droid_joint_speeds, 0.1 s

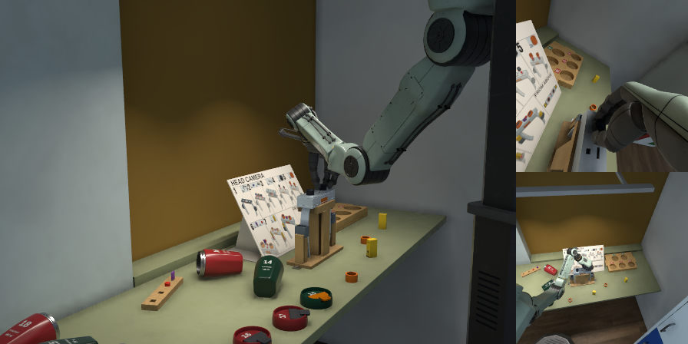R joints -1 38 77 -38 -104 66, 730 -105 1023, 0 0 -100, 20 -98 0, 24, tips 19 34 149, 30 78 150, 8 78 150, -14 51 68. Torso joints 720. Base. Camera -663 826 1327, 89 -44 -16, -44 -90 -1

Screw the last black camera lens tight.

[0.21, -0.37, 0.70, 0.66, 0.58, -1.51, 0.76, 0.000, 0.000, 0.000, 0.000, 0.000, 0.000, 0.000, 0.000, 0.000, 0.000, 0.000, 0.000, 0.000, 0.000, 0.000, 0.00]
